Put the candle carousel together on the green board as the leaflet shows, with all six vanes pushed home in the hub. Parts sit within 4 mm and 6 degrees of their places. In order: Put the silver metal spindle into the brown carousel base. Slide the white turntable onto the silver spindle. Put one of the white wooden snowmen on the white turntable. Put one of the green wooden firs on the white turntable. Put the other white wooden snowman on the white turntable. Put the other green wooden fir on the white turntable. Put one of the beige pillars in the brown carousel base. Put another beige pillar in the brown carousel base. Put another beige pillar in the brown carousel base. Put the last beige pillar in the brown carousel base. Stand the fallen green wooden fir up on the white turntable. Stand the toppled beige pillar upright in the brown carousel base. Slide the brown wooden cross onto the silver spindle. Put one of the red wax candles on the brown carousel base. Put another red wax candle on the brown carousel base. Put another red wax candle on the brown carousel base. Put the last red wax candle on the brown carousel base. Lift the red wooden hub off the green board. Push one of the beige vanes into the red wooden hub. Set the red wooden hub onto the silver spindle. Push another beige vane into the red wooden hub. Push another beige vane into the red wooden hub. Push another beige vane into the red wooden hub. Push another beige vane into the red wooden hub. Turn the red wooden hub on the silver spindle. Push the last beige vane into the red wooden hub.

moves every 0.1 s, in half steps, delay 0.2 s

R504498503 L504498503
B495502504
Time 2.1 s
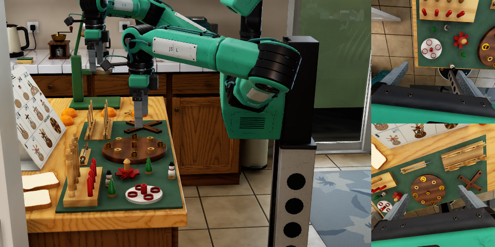C518 R426585667499600500503500600110e466545751 L472601571500600501503500600110e551555523

B483507513
B469513524
B460518532
B457519534
B462516530
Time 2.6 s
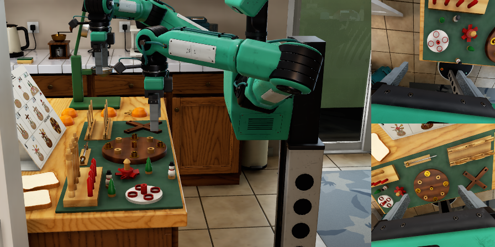C518 R435585657500600500497500600110e471545743 L486601563500600500498500600110e565555519

B472511522
B488505510
hold
hold
hold
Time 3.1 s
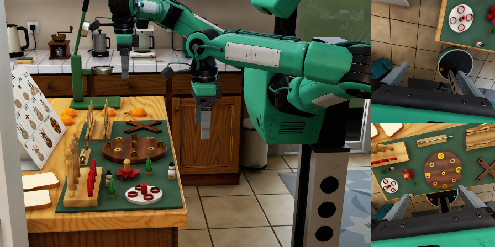C518 R453584639499600501490499599110e482545727 L512601549499600501490499600110e595554512

hold
hold
hold
hold
L497498503
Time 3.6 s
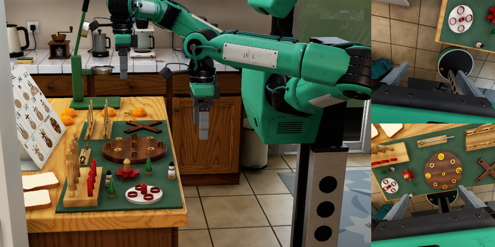C518 R453584638499600501489499599110e481545726 L511601549499600501490499599110e596555512

hold
L506498502 E498499
E485494
E467487
E455482
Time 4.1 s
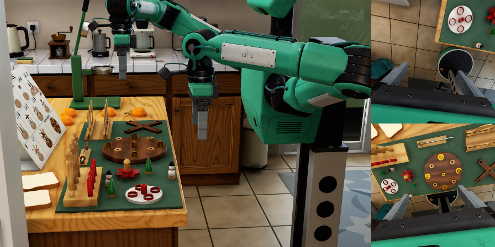C518 R452585639500600500490499599110e481545727 L511601549500600501490499600110e595555512

E461485
hold
hold
hold
hold
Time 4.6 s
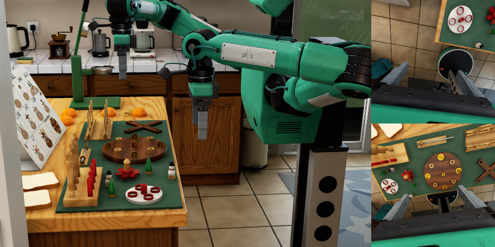C518 R452585639500600500490500599110e481545727 L511601549500600501490499600110e595555512

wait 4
L502498502
L502500500502502502500
L502502500506504505500e504512496
L502504500506504505500
L502504500506504505500e507516495
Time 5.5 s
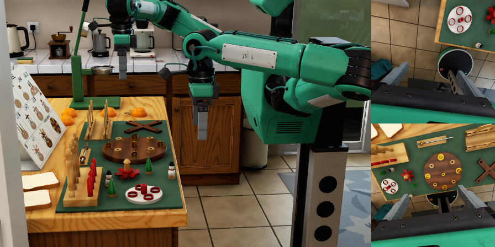C518 R452585639500600500490500599110e481545727 L511601549499600502491498600110e596556511

L500506500510506505500e509524493
L498508502511508507500
L498510504511508509500e509534491
L495510506511510511500e507532493
L493510507511512511500e505536490
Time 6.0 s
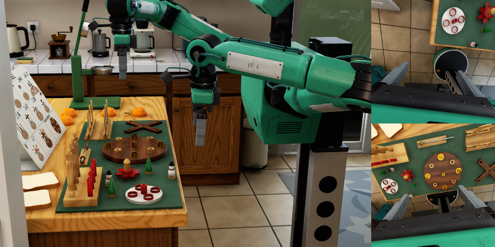C518 R452585639500600500490500599110e481545727 L510604549493599511497489599110e599562509

L489512511513514511500e501544488
L486512515515516514500e497546490
L484512521515518515500e491552489
L482510524513520515500e485550488
L477510530513522515500e479550488
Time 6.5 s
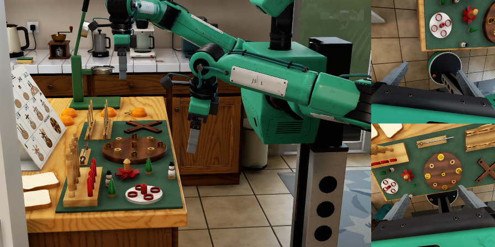C518 R452585639500600500490500599110e481545727 L506607551484596525512477597110e601572507

L475508534512524517500e475550489
L470504537510524517500e471546489
L470500541508526517500e463538490
L469498545508526519500e461532492
L471496547506526519500
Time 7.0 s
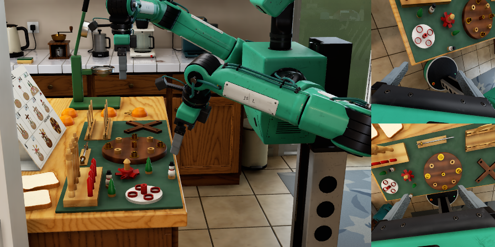C518 R452585639500600500490500599110e481545727 L499610559477589539537470588110e595585505

L471494549506528519500
Re499502494 L471492551504528518500e454516497
L473490552502526518500e454506499
L472484558500528522500e446502501
Re499502494 L475484554498526520500e450498501
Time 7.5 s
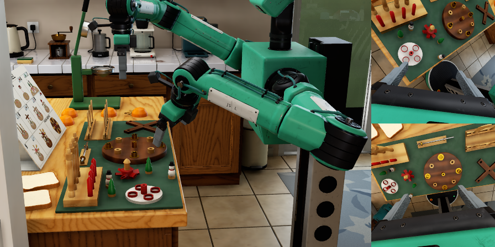C518 R452585639500600501490499599110e481545727 L491609571474583550561474575110e585592503

L479486546498524516500e457494504
Re500500496 L482484542499522514500e459488504
L486488541497520514500e463488504
L489486535497518514500e469488505
L491488531497516512500e469484507
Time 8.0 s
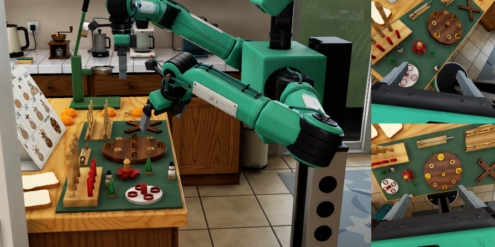C518 R452585639500600500490500599110e481544727 L484605584474579555580486558110e572591504

L491488527495514510500e473480505
L493490525495512510500e478486504
L496492522497510508500e482490504
L498494516497508506500e488490503
L499494510498506504500e490490503
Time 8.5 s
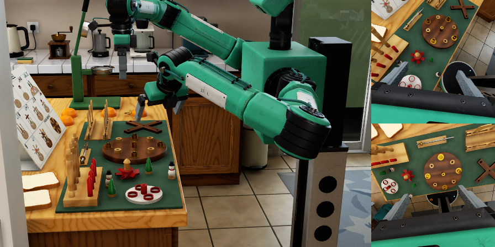C518 R452585639500600500490500599110e482544727 L481603591474579556589497546110e565587505

L499494508
hold
L502498504500500502500
hold
hold
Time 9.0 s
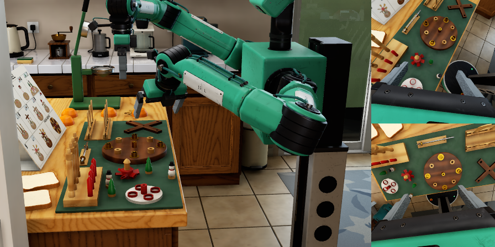C518 R452585639500600500490500599110e482545727 L480602593474579556590500543110e563585505

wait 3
L504496504
hold
L504496504
hold
hold
R493516505496512496460
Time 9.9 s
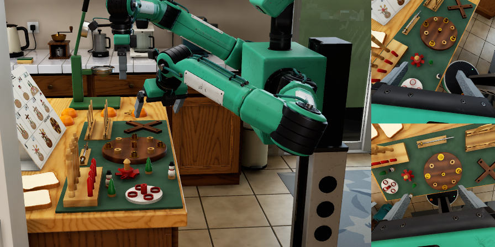C518 R452585639500600500490499599110e482545727 L481602593473579556590500543110e563585505

R483536508491526489460
R471556513485538485460
R462570516482548480460
R460578516480554478462
R458578516480558476500
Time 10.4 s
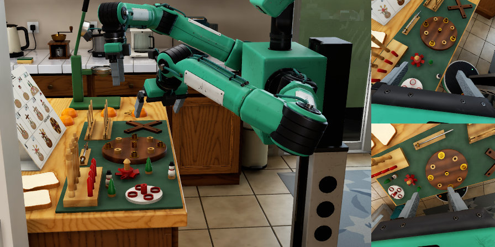C518 R447594640508599492512507599055e479550730 L481602593473579556590500543110e563585505

R458578516480558476500
R458578514480556478500e486560539
R456576514480556478500
R454576516480556478500
R452578515478556478500
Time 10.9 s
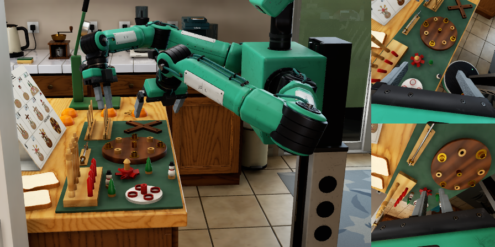C518 R435616644518592466563515576027e473568741 L481602593473579556590500543110e564585505

R450578515478556478500
R452574515480556478500
R454570516482554480500
R465556513485542485500e502540516
R475540510489530489500
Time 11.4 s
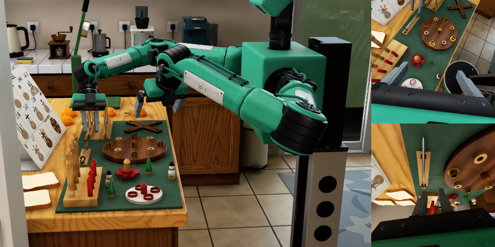C518 R421637647512580441595507530027e473586752 L481602593473579556590500543110e564584505

R487520507495516493500
hold
hold
R502496502500500502500
hold
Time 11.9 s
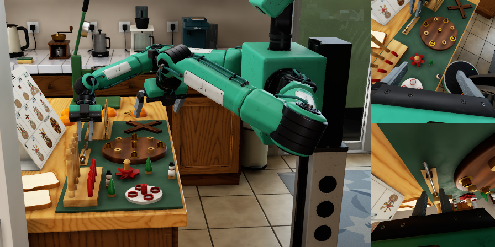C518 R416645649507575434599501511027e473592755 L481602593473579556590500543110e564585505

R502500500
R505510486
R507520473
R505526470
R505526474
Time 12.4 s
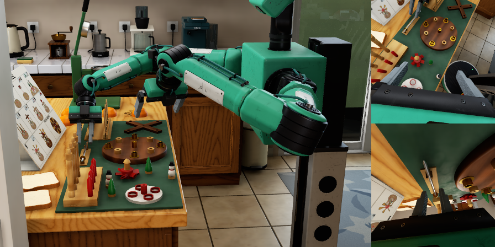C518 R416647646506575434599502511027e473592754 L481602593473579556590500543110e563585505

R504520482
R505512490500502500474
R504504496
hold
R502498502
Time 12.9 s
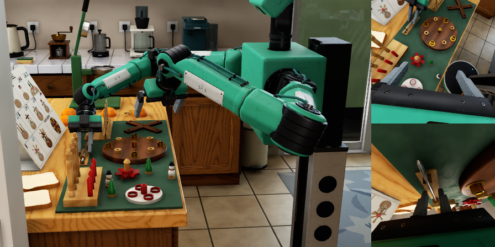C518 R417652641506575434599501510012e472596749 L481602593473579556590500543110e563585505

R502494502
R502474502
R506452505502498502500
R521446508513492509500
R543450512526486517500
R561452514540480524500
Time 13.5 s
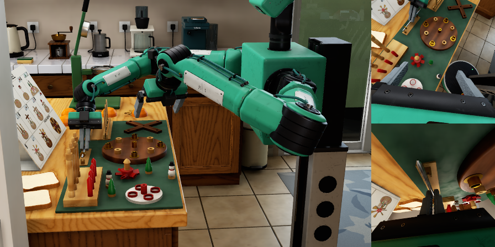C518 R417647641506575434599502511005e472593749 L481602593473579556590500543110e563585505

R572452519549476529500e512384475
R570456521553474531500e516386461
R566460523553474531500e521394452
R560466522553474531500e524404440
R552468519553476529500e527414432
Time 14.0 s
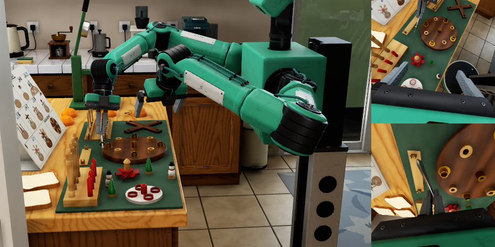C518 R432635645495594467593517532005e475566746 L481602593473579556590500543110e564585505

R546470519553476529500e530422423
R543474516553476531500
R541476516553474531500
R539476514553474531500
R539474514553476531500
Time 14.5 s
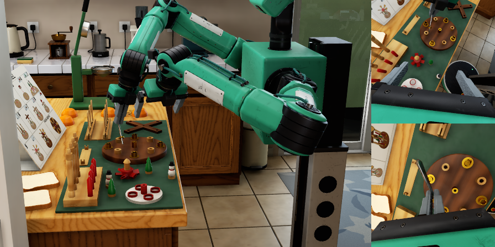C518 R446628650469594511577518562005e483542729 L481602593473579556590500543110e563585505

R539476512549478529500
R535490509538482522500
R530504505525488514500
R516508506511496507500
R506502503
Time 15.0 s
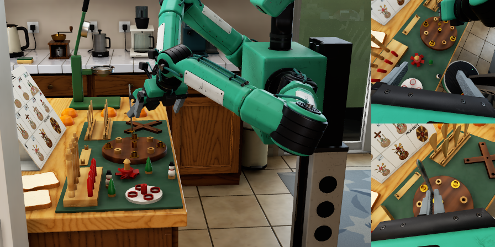C518 R456623653440570539557504582005e494530707 L481602593473579556590500543110e563585505

R502498502500500500500
hold
hold
hold
R504498502
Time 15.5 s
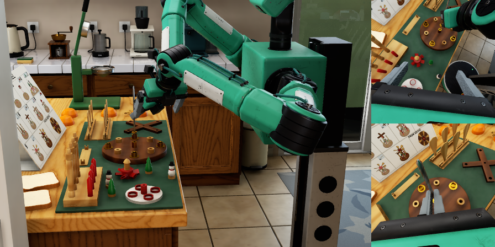C518 R457624653437566541556501583005e495530704 L481602593473579556590500543110e563584505

R506498503
hold
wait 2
R502500504
R499504506
R499508506
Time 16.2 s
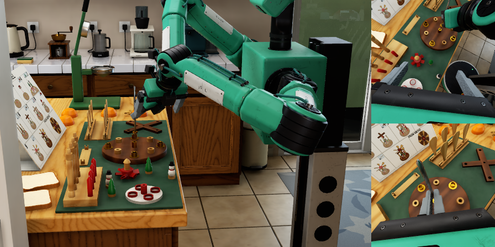C518 R458624653437566541556501583005e495530704 L481602593473579556590500543110e563585505

R499508506
R500508504
R502510502
R502510502e499506490
R502510502e499504490
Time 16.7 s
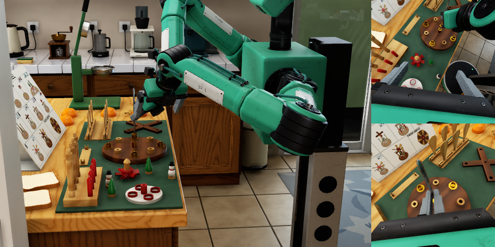C518 R457626654437566541556501583005e494531704 L481602593473579556590500543110e563585505

R504510502
R504510502
R504510502
R504510502
R504510502
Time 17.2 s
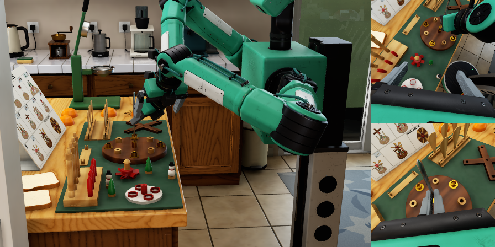C518 R457629654437565542556501583005e494533702 L481602593473579556590500543110e563584505

R504508502
hold
R504500502500500498500
hold
hold
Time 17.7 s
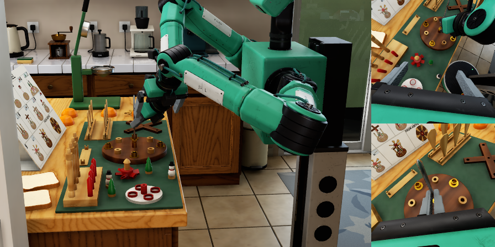C518 R457632654437565542556501583005e493534701 L481602593473579556590500543110e563584505

R504498502500500498519
hold
R502498502
hold
R511488495 L502504498500498500460
R536460479500500502500 L501522486500490500460
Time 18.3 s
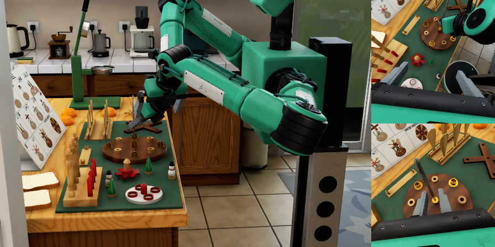C518 R457632654437566542556500583024e493534701 L481602593473579556590500543110e563584505

R558442480498498502540 L503542468502482500460
R562446508492496497540 L503562450502474502460
R552456545487492493540 L502580442502468502473
R540466584481486490533 L498588440502466502500
R528470605475482488500e512466668 L498586441500466502500
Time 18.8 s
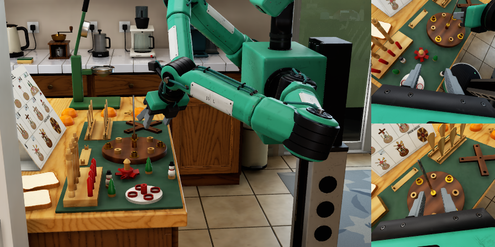C518 R467622651437567539554502584047e497527703 L481611586466578553584500554042e572588504

R510472605472480483500e526478689 L501578444500466500500
R494472598470478483500e530506706 L503572446502470500500
R483472595468478483500e535542718 L502558456502476502500
R477474596470478483500e545570715 L501540468500482502500
R478474602473480485500e563586699 L500522482498490500500
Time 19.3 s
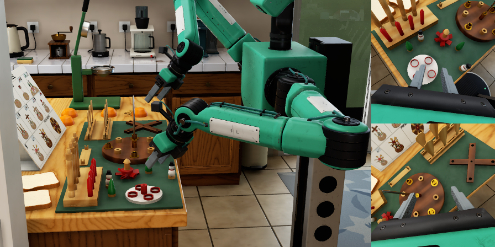C518 R472614676442581510540517590080e503521750 L480634570451577541563499577036e589593504

R487472611477482488500e583598681
R498470618481486490500e595604656
R508472619489492493500e592612628 L504496502
R512478602494496495500
R510484577
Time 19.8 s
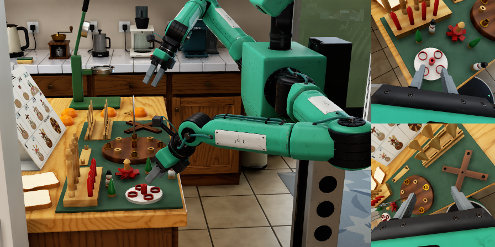C518 R468607704454586480526535590080e523545802 L479640565447576537557499582036e592593504

R506490545
R502496516
R502498502500500500500
R502498500500500500500
hold
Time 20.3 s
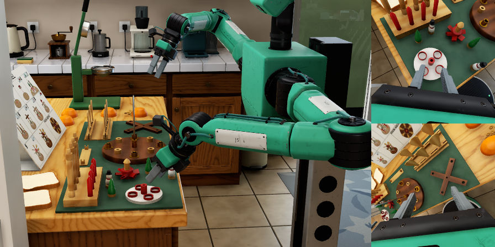C518 R470603722456587476525537589080e536562817 L480640565447576537557499582036e592593504

L491510505
L475526510502500502500
L468536515
L472536517
L483528514
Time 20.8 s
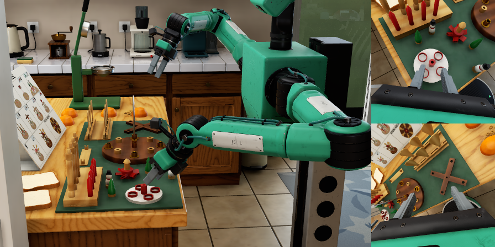C518 R470603722456587476525537589080e536562817 L477643566447576537557499582036e588593504

L491516509500500500472
L497506506
hold
hold
hold
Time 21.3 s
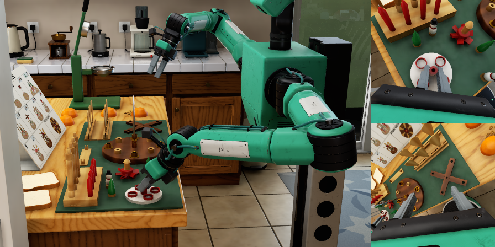C518 R470603721456587476525537589080e536562817 L472650569447576538556499583017e581594503

R502498498492494495500 L502486502
R504498496481486490500 L501464506
R511498493466476483500 L498444536500508500500
R515498489454466475500 L499432576500520500500
R513498489448462473500 L494426600500524500500
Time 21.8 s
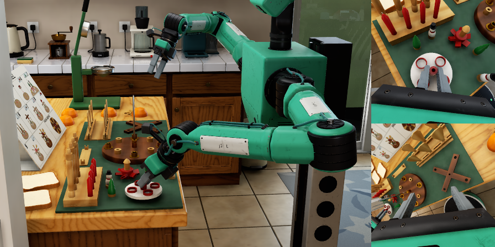C518 R470603720463586465521544587080e537565819 L472645570447576538557499582017e581594503

R513494487446460473500e505528507 L492426606500522500500e417480510
R515492487446460473500e492526501 L490424605500518502500e408472515
R515488487446462473500 L488420605500516502500e402470520
R515490493454466475500 L486422605500512500500e395468530
R511488495466474483500 L480422603502508500500e396460538
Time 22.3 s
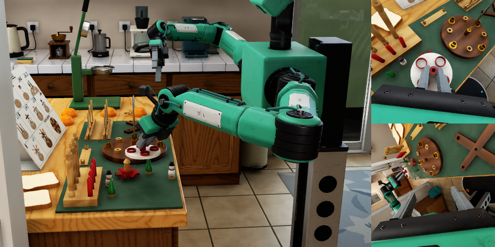C518 R474602717505562422509578562080e540577822 L470625597455576547572500570017e563590505

R508492497479484490500 L480422603502508500500e397456546
L480422603500508502500e398454554
L480424603500506502500e404450561
R504498500500500500500 L480424603502506500500e411448568
L478426602502506500500e416448576
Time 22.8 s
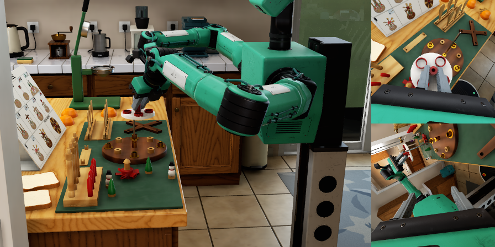C518 R475600716525542413510589545080e536580821 L464604625459576550578500563017e534578517

L476428600500506502500e424450579
L481440587500506502500e439458572
L488458565
L495478534502502500500
L501492508
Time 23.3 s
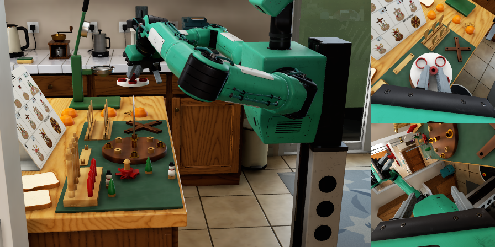C518 R475600717525541413510589545080e536580821 L458586652462576552581500559017e513564537

hold
L502498496
hold
hold
hold
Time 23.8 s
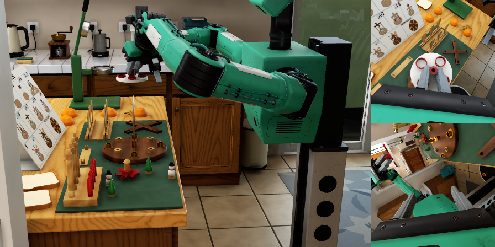C518 R475600716525542413510589545080e536580821 L457585654463576553581499558017e510562541

R502500496 L503498494
hold
hold
hold
L506518497
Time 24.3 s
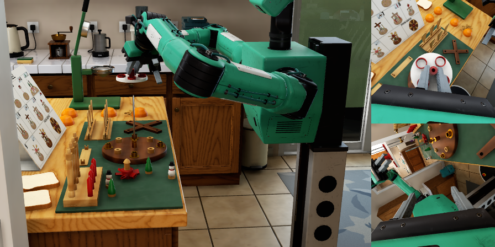C518 R475600716525541413510589545080e536580821 L457585654463576553581499558017e510562540

L509538495
L507550493
L505550492
L504540496500502500500e499518494
L504526498e500508496
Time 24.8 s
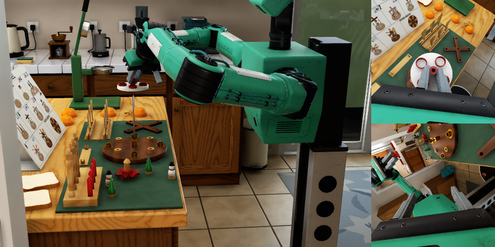C518 R475600716525541413510589545080e535580821 L458593653462576553581499558017e510566539

L504516498500500500500
L504512498
hold
L502502498
hold
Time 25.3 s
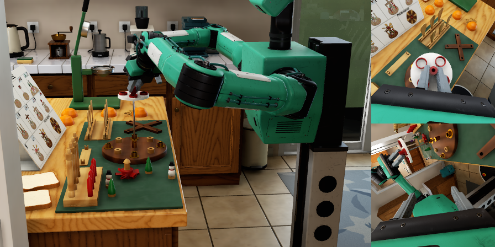C518 R475600716525541413510589545080e536580821 L458600653463576553581499558017e510569538

hold
L504516498
L504538498
L502556496
L502564496
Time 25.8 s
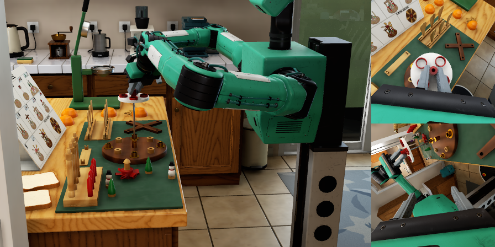C518 R475600716525541413510589545080e536580821 L458603654463576553581499558017e510570538

L504570498e494534497
L504574498e494534499
L504576498e494538499
L504576498e494540499
L504568498e494536501
